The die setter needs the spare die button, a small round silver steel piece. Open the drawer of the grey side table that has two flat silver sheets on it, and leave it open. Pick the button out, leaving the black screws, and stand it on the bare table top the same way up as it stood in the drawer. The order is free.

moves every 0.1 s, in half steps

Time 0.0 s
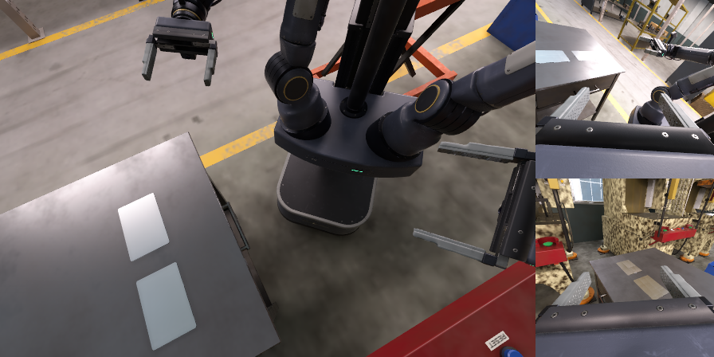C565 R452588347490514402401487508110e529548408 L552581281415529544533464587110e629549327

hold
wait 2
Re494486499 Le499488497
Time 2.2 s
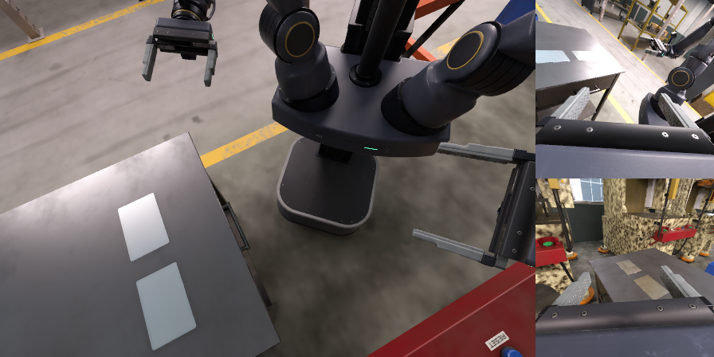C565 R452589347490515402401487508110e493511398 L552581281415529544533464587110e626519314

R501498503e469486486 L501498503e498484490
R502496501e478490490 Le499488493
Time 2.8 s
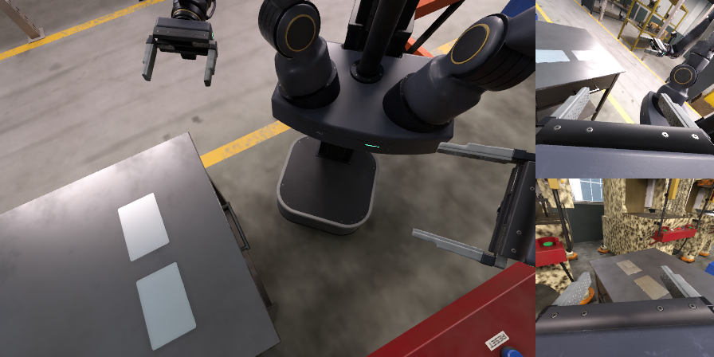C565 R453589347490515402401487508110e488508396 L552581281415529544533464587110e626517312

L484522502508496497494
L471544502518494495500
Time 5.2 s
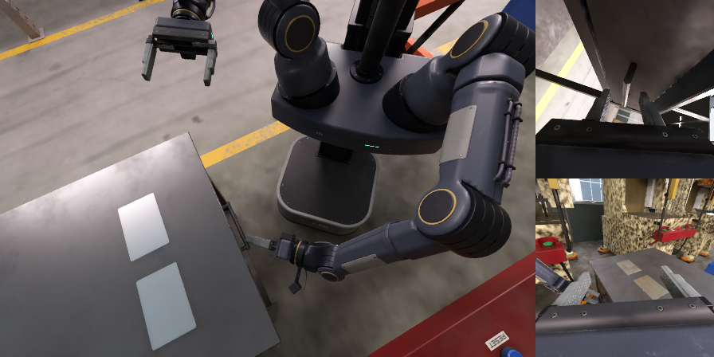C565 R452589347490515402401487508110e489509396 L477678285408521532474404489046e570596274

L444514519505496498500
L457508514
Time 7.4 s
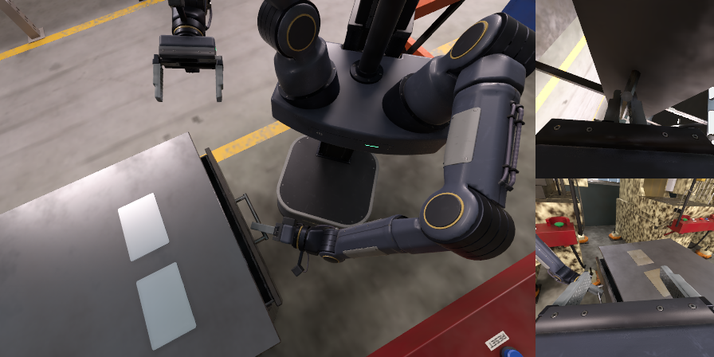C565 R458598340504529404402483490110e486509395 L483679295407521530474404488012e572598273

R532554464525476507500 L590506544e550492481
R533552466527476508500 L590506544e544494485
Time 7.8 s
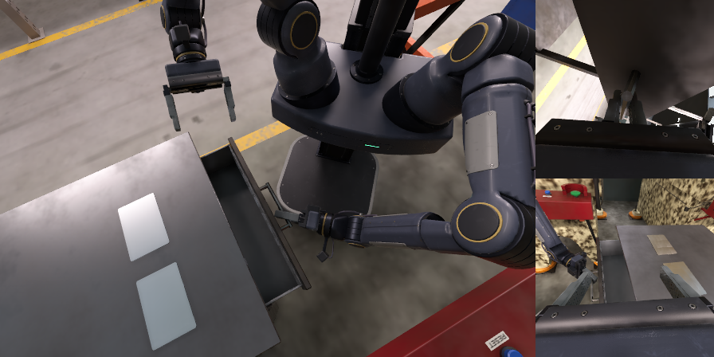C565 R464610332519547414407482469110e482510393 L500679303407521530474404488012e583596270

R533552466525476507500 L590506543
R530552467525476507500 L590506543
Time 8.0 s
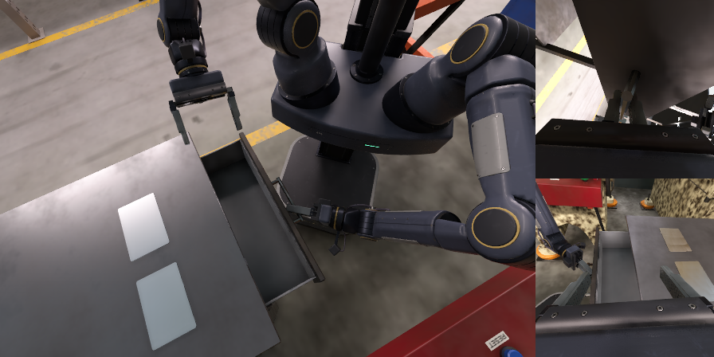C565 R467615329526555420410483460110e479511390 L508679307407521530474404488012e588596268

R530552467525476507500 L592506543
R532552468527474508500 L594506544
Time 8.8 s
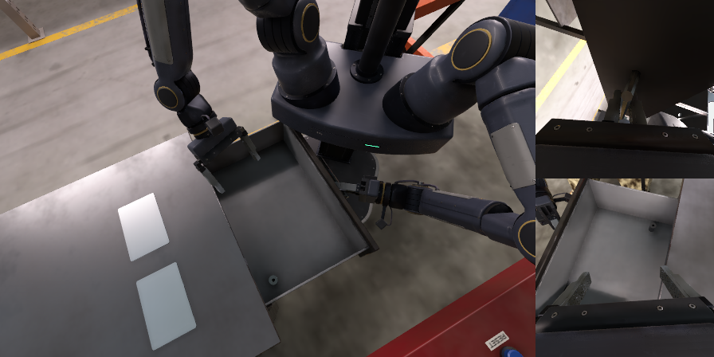C565 R478637315541581457432496427110e469517368 L543679324407521530474404488012e609600267

R518530484515484505500 L566506529
R514520489510490502500 L547506521
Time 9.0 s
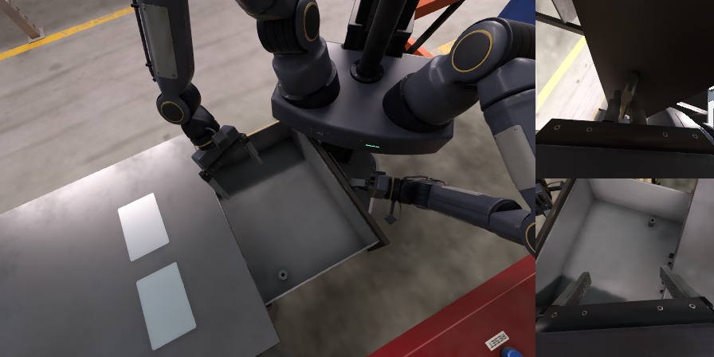C565 R480640313542583464436499423110e469519362 L549679327407521530474404488012e613601267

R506508496504496502500 L526506510
hold
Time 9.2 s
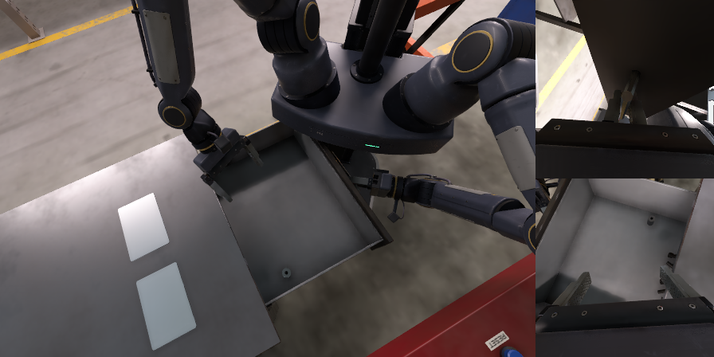C565 R480641313542584465437500423110e469519360 L550679328407521530474404488012e615602268

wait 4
R502498501
hold
R504498502
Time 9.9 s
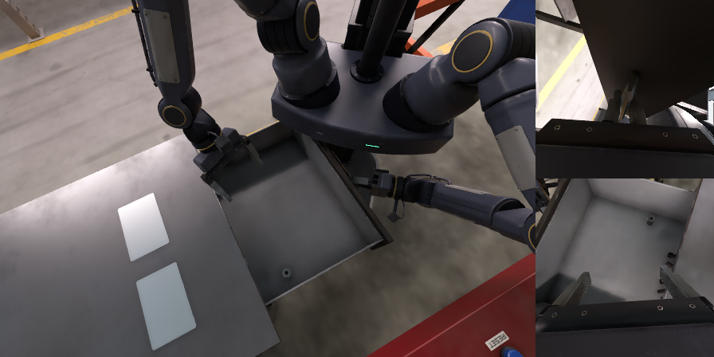C565 R480641313542584465437500423110e469519360 L550679328407521530474404487012e615602268

hold
hold
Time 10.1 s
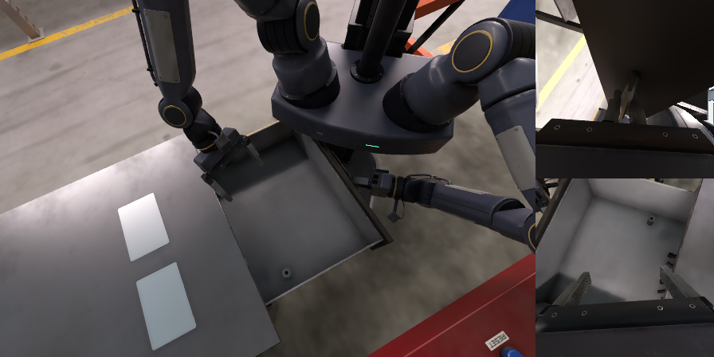C565 R480641313542584465437500423110e469519360 L550679328407521530474404487012e615602268

hold
R507504490502504501496 L506506501501502498538
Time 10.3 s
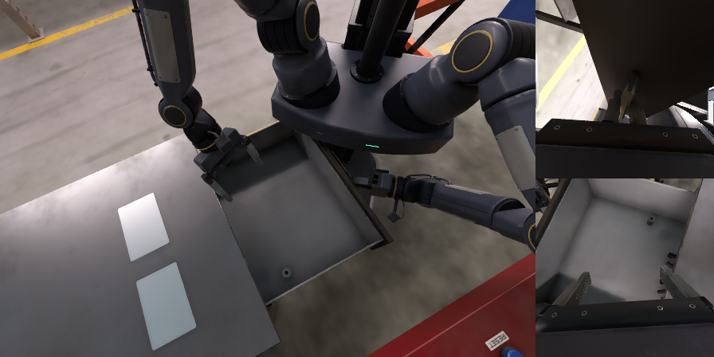C565 R480641313542584465436500423110e469519360 L550679328407521530474404487012e615602268

R515512476502510501487
R528522458502516501500
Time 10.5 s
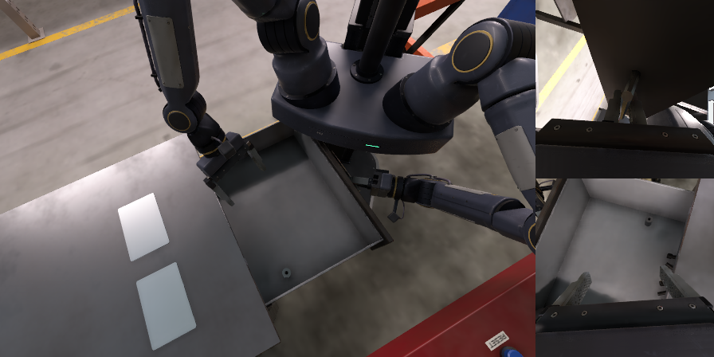C565 R482643309540584464433500426102e469520358 L551679328407522531474404488017e615602268

R537530442502522501476
R543536427501528503500
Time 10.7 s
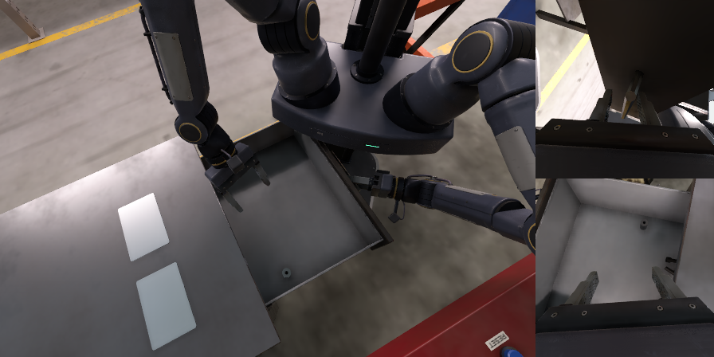C565 R486646302537585461427501432085e468522354 L551680328407522531473404487046e615602268

R546540422501530503488
R537534436499526502500 L504500500
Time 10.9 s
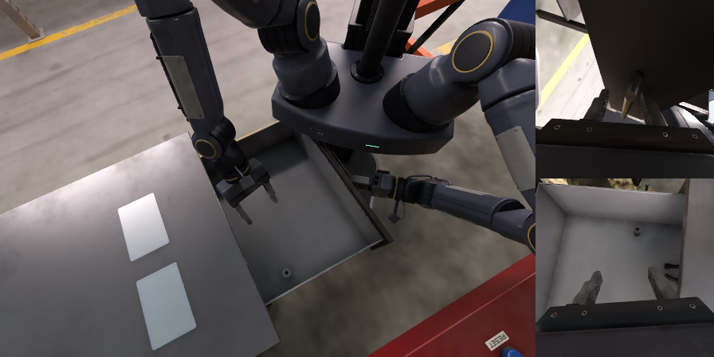C565 R491651294532585458420500440073e466527348 L551680328408522531473404487050e615602268

R527524455500518500500 L510500498
R524518467500514500500 L512498497
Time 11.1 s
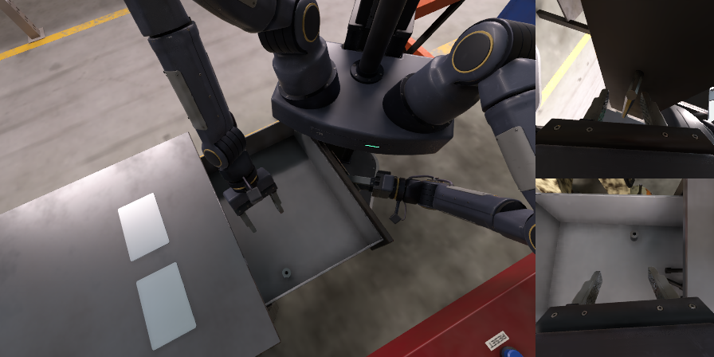C565 R493653290529585457417501445073e462531345 L552680327408522531473404487050e615601268

R524518465500514500500 L514498498
R527524453502518501488 L525500494
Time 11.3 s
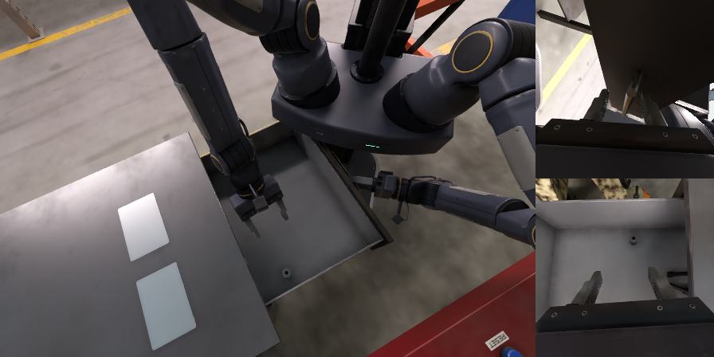C565 R496655286527585456414501449066e466532340 L554680327408522531473404487050e616601268

R536534433502526501500 L543500486
R541544422501530503491 L558500482
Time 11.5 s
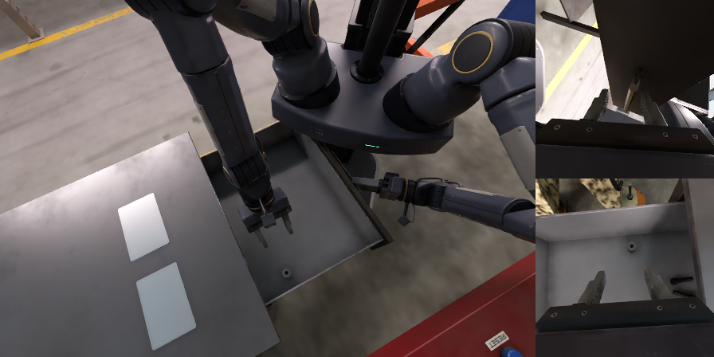C565 R500660278523586454409501458054e475534330 L559680325408522531473404487050e618600268

R540552419500530504500 L565500481
R531560431501524503496 L556500483
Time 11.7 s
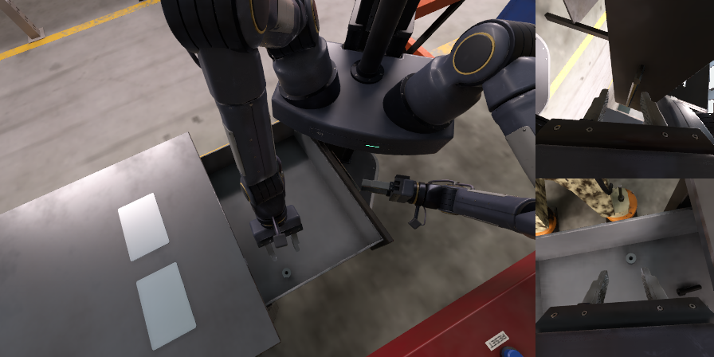C565 R504666270517587453406500467048e488538320 L566680323408522531473404487050e621598268

R517568446500516500500 L540498489
R503564464500510500500 L522498495
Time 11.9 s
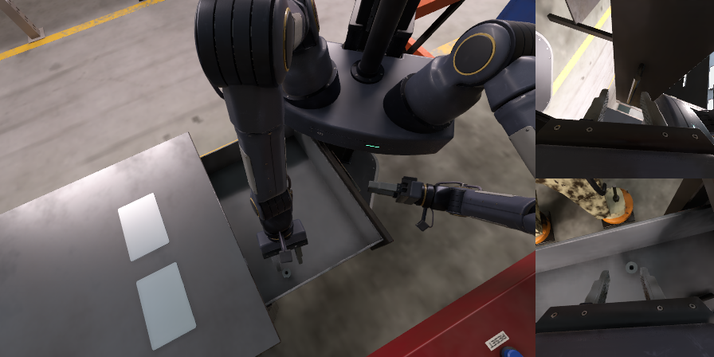C565 R506673264515587452404500472048e495545313 L570680321408522531473404487050e623597268

R496546479
R496526489
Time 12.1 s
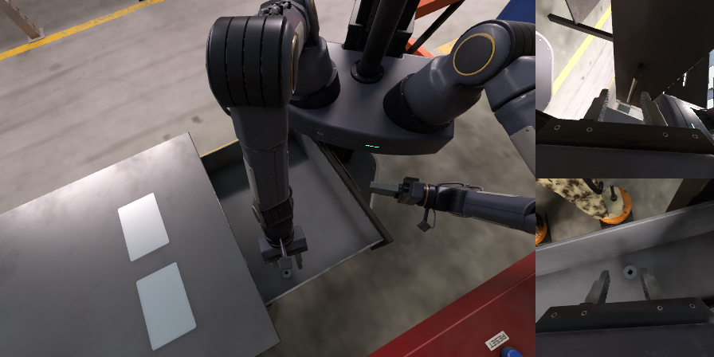C565 R505677262514587452404500473048e497550310 L570680321408522531473404487050e624597269

R496512498
hold
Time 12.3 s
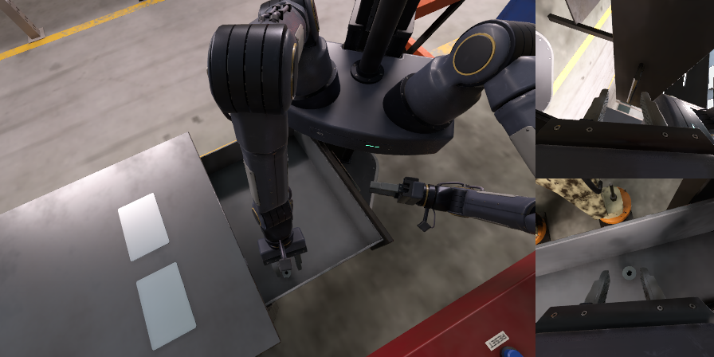C565 R505678262514587452404500473048e497551309 L570680321408522531473404487050e624597269

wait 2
L501500503
hold
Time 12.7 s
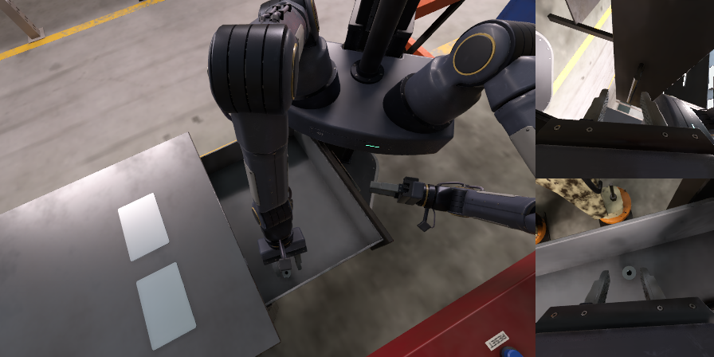C565 R505678262514587452404500473048e497551309 L570680321408522531473404487050e624597269

hold
R498498504
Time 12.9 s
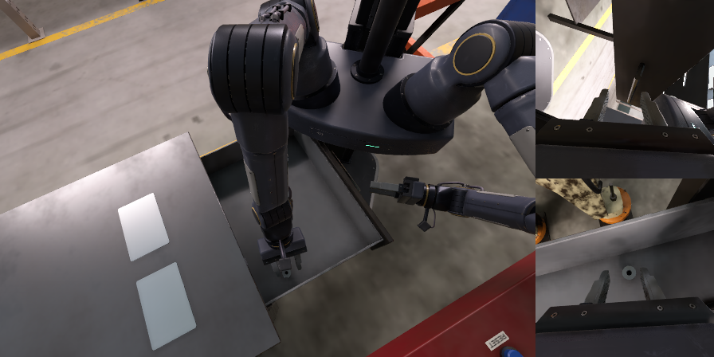C565 R505678262514587452404500473048e497551309 L570680321408522531473404487050e624597269

hold
hold
hold
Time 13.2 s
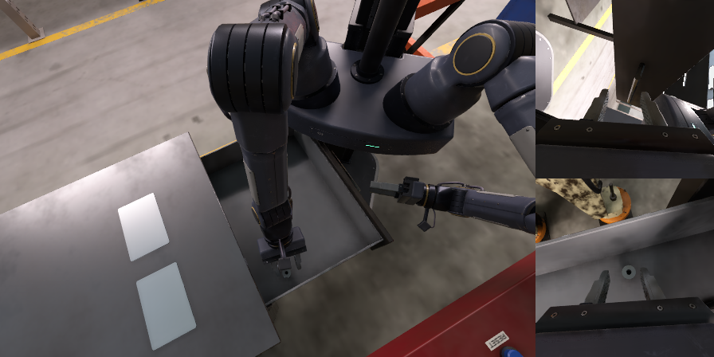C565 R505678262514587452404500473048e497551309 L570680321408522531473404487050e624597269

R496506500
R490516498
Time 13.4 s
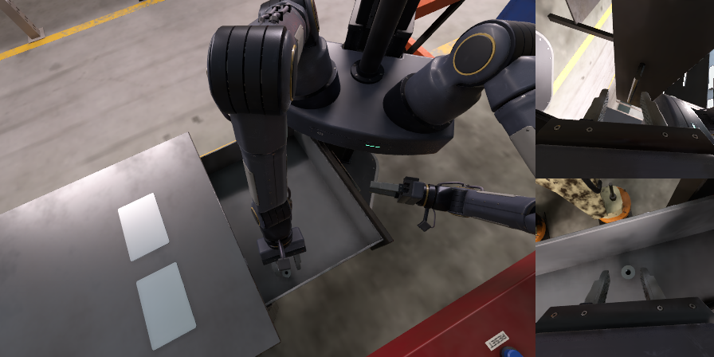C565 R504679262514587452404500473048e496552309 L570680321408522531473404487050e624597269

R491526496
R494532495
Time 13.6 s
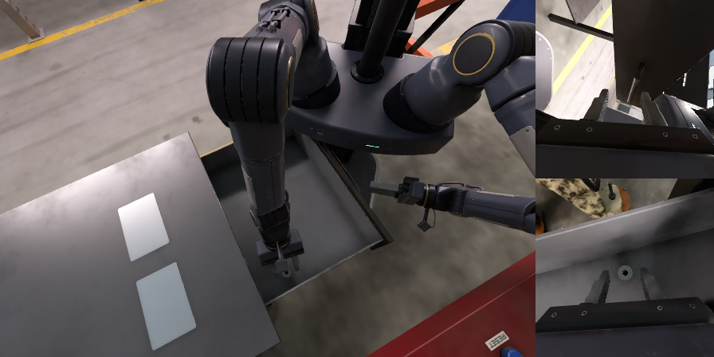C565 R503682262514587452404500473048e495554308 L570680321408522531473404487050e624597269

R498530495
R498522495
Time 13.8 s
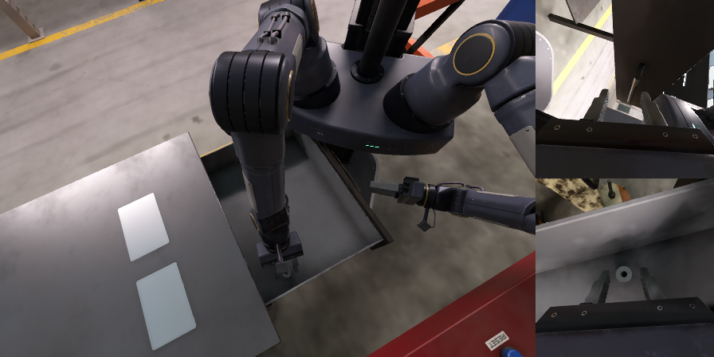C565 R503686261514587452404500472048e495558307 L570680321408522531473404487050e624597269

R499510497
R499504502
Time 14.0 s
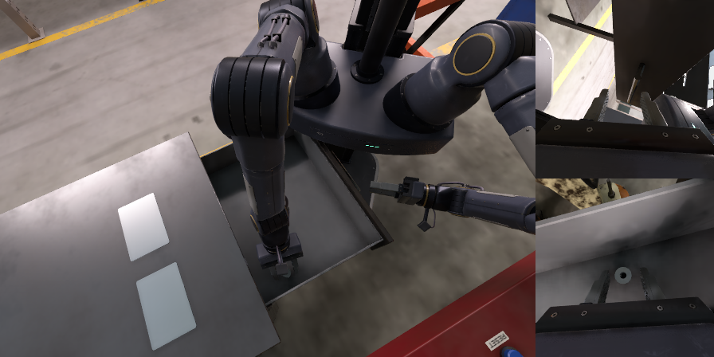C565 R503687260514587452404500473048e495559306 L570680321408522531473404487050e624597269

hold
R501498503500502500460
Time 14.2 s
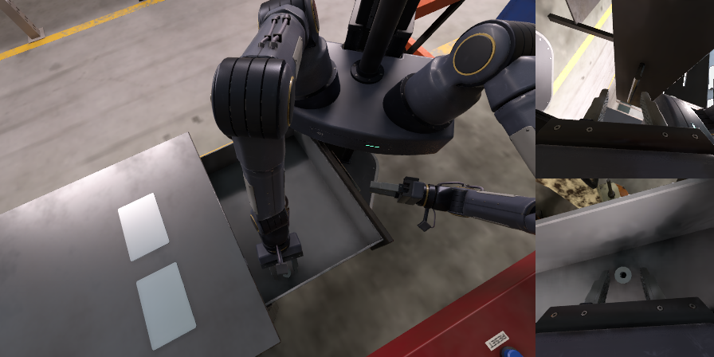C565 R503687261514587452404500473048e496559306 L570680321408522531473404487050e624597269

R499498502500502500460
R499498502500500500460
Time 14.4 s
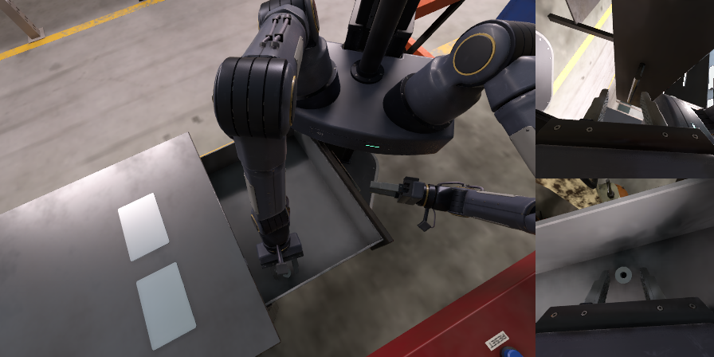C565 R503687261513587452404500473048e496559306 L570680321408522531473404487050e624597269

hold
R500498500498500499460
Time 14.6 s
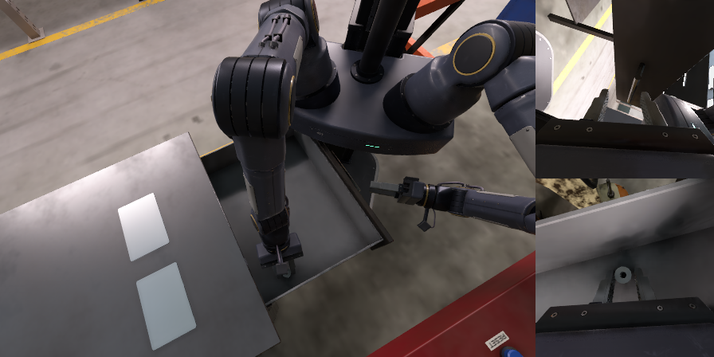C565 R503686261514587452404500473025e496559306 L570680321408522531473404487050e624597269

R500500500498500499469
R501500503
hold
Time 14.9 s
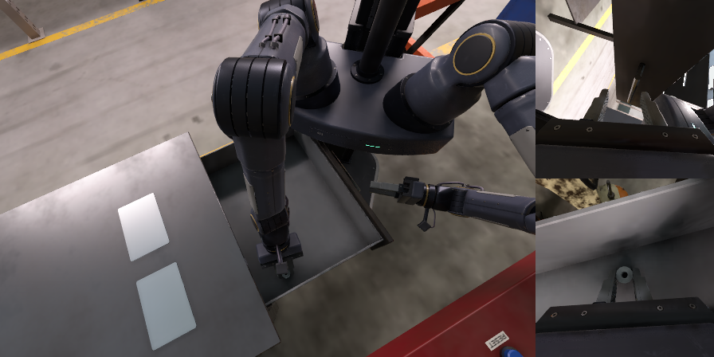C565 R503686260514586452404500473023e496559306 L570680321408522531473404487050e624597269

R501498503
R499486502
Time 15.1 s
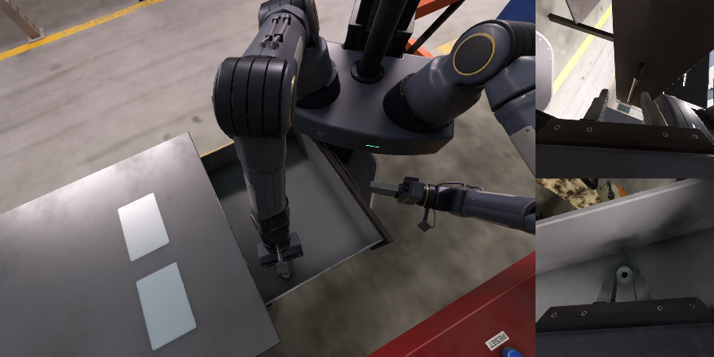C565 R503686261514586452404500473023e496559306 L570680321408522531473404487050e624597269

R499468502
R499446502e485454524
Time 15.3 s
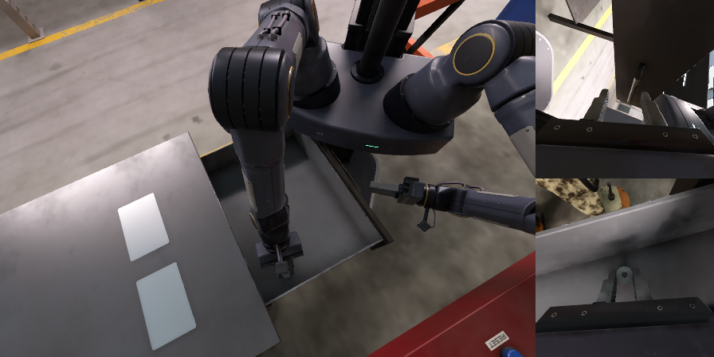C565 R503682261514586452404500473023e495557307 L570680321408522531473404487050e624597269

R499426502500502500500e483440534
R498412499500506500500e485428544
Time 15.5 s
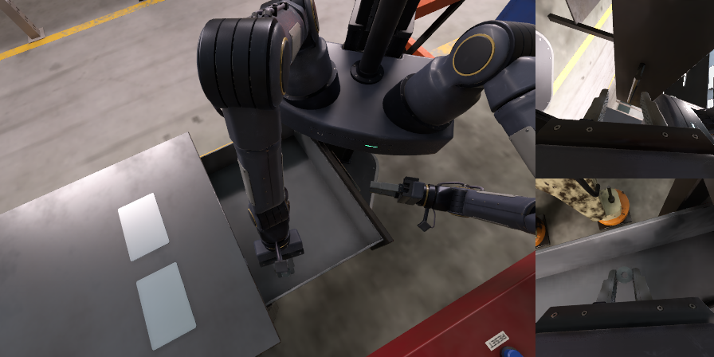C565 R503674261513586451403500474023e494550311 L570680321408522531473404487050e624597269

R496400498500510500500e495420550
R494394499500514500500
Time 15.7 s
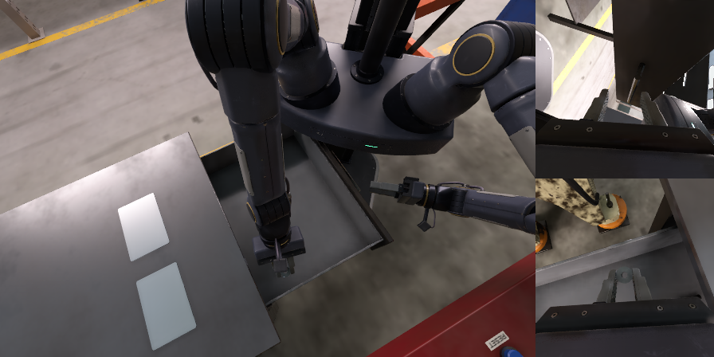C565 R503663260511586451402500478023e494542316 L570680321408522531473404487050e624597269

R494396499500514500500
R494402499500514500500
